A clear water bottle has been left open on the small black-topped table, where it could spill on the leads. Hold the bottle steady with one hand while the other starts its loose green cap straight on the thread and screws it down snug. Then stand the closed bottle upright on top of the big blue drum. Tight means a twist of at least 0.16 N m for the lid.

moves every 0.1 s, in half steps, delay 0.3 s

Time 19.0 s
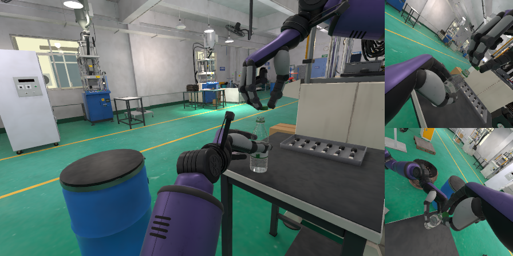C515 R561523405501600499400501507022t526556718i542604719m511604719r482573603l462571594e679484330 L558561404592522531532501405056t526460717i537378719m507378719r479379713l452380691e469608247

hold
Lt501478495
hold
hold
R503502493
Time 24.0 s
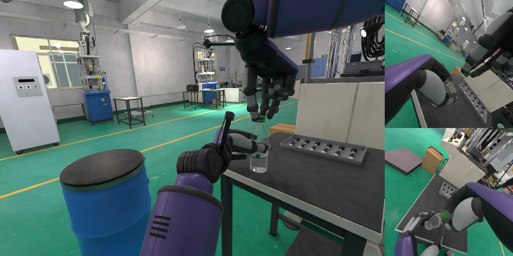C515 R560532405501600500581499559038t526549717i542614719m511614720r482571614l463568603e634465320 L558561404592523531532501405056t527460717i537378719m507378719r479379713l452380691e469608247

R502496496497424502500
R503494498497414502500
R502496496498410504500e631522517
R502496496497412507500
R501494497497420507500e604520503
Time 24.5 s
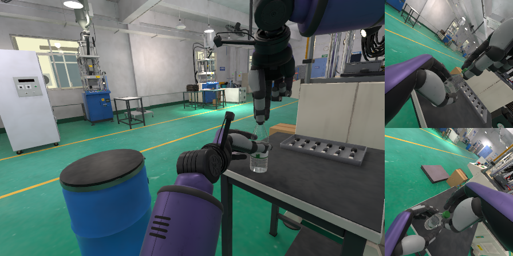C515 R560534404503600500534499594039t526549718i542614719m511614720r483571615l463568604e657464326 L558561404592522531532501405056t527460717i537378719m507378719r479379713l452380691e469608247

R502494499498428508500e585502497
R501492497498434508500e567510498
R502494496498440508500e550518499
R503494501498444508500e534520501
R500496500498446508500
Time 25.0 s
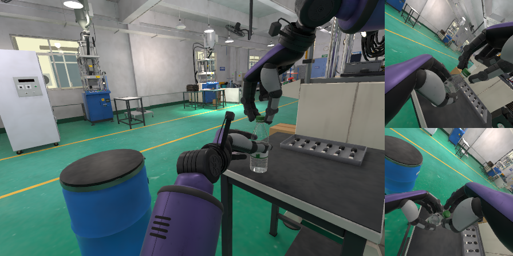C515 R560534404504600500457502590039t526549718i542614719m511614720r483571615l463569604e685463327 L558561404592523531532501405056t527460717i537378719m507378719r479379713l452380691e469608248

R500494500500448507500
R502498499500450507500e495568513
R500498500499448506500
R499496498498448504500
R498498497498448501500
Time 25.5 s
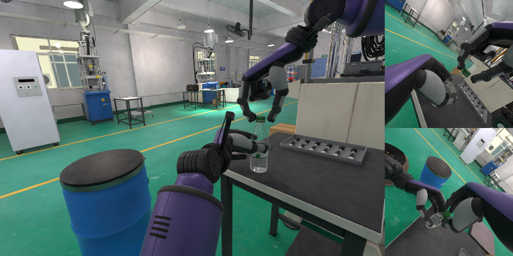C515 R560534404502600500415502553039t526549718i542614719m511614720r483571615l463569604e693468327 L559561404592523531532501405056t527460717i537378719m507378719r479379713l452380691e469608247

R499500498498448501500
R499498498498448501500
R501500497499450498500e389506501
R498500494498452497500e367480494
R498496494499458496500
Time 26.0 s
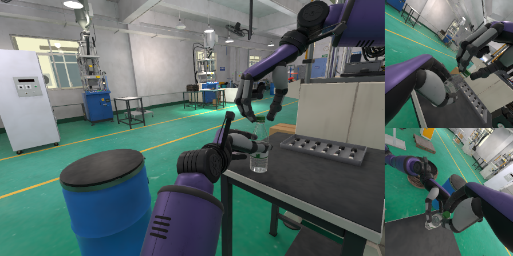C515 R560534405499600501400499503039t526549718i542614719m511614720r483571615l463569604e685480330 L559561404592523531532501405056t527460717i537378719m507378719r479379713l452380691e469608248

R498498494499464496500
R502500492499478496500
R500500490501492494500
hold
hold
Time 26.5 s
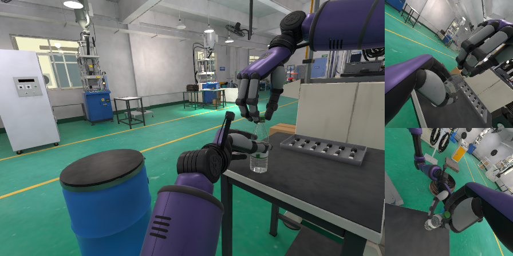C515 R560534405498600499408498461039t526549718i542614719m511614720r483571615l463569604e661478329 L559561404592523531532501405056t527460717i537378719m507378719r479379713l452380691e469608247

Rm500499500
R502500492t500505500i500495500m500494500
hold
Ri500495500m500494500
Rt500504500i500495500m500494500
